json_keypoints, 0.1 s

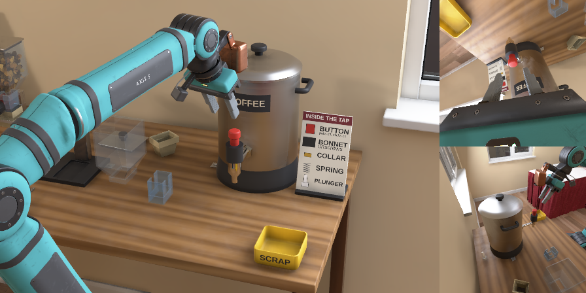R 400 -197 1086, 40 -23 -89, 50 87 0, 44. Base. Camera -1035 -331 1731, 89 9 -46, 9 -100 -2
{"arm": {"points": [352.1, -169.5, 1192.7, 383.6, -224.8, 1086.1, 415.9, -169.1, 1086.1]}, "base": [0.0, 0.0, 0.000]}

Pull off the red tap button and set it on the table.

{"arm": {"points": [363.5, -176.6, 1167.1, 394.9, -232.0, 1060.4, 427.2, -176.2, 1060.4]}}
